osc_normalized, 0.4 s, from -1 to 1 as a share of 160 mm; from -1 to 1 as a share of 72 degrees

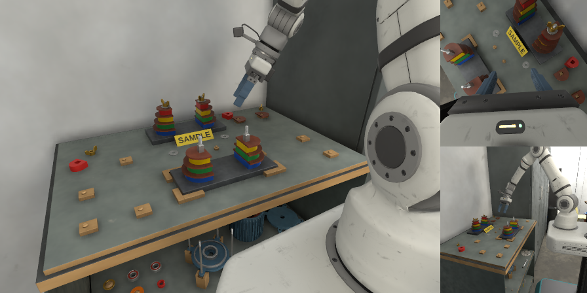R 570 -90 155, 24 43 -87, 86 -52 -2, 74. Base. Camera -33 296 372, 78 -42 -46, -48 -88 -1

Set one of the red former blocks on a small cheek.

[0.603, -0.251, -0.203, -0.003, 0.002, -0.312, -0.35, 0.000, 0.000, 0.000]
